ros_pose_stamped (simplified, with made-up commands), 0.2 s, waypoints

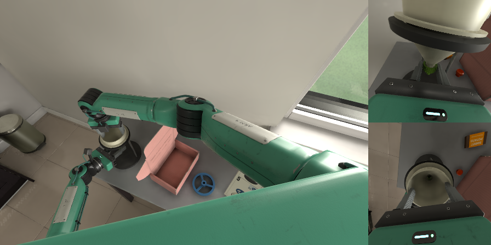R 598 207 212, 0 -1 -100, -13 -99 1, 80. L 597 210 97, 67 -70 -23, -72 -69 0, 35. Base. Head -12 54. Camera 128 -12 868, 57 -12 -81, -21 -98 0
right_pose: {position: {x: 0.5981, y: 0.2074, z: 0.2117}, orientation: {x: 0.998, y: -0.064, z: -0.001, w: 0.006}}
right_gripper: {position: 0.0805}
left_pose: {position: {x: 0.5972, y: 0.2097, z: 0.0966}, orientation: {x: 0.721, y: -0.310, z: 0.570, w: 0.243}}
left_gripper: {position: 0.0351}
base: {forward: 0.0000, left: 0.0000, turn_left: 0.000}
head: {pan: -0.208, tilt: 0.940}

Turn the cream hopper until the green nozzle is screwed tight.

right_pose: {position: {x: 0.5982, y: 0.2079, z: 0.2116}, orientation: {x: 0.954, y: -0.299, z: -0.002, w: 0.002}}
right_gripper: {position: 0.0836}
left_pose: {position: {x: 0.5965, y: 0.2092, z: 0.0983}, orientation: {x: 0.720, y: -0.310, z: 0.571, w: 0.244}}
left_gripper: {position: 0.0316}
base: {forward: 0.0000, left: 0.0001, turn_left: 0.000}
